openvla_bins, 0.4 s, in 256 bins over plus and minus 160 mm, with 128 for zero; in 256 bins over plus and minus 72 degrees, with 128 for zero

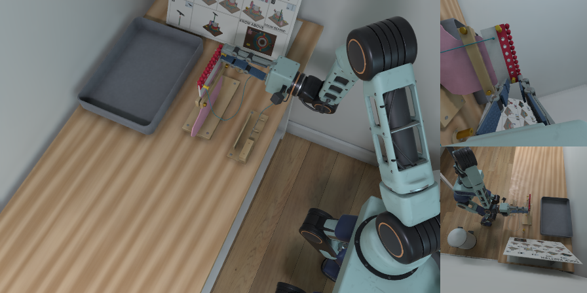R 25 -244 1081, -90 -42 12, 6 -40 -91, 25. Base. Camera 1825, -3 -45 -89

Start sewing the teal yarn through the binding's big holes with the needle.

140 133 125 128 128 128 46 128 128 128
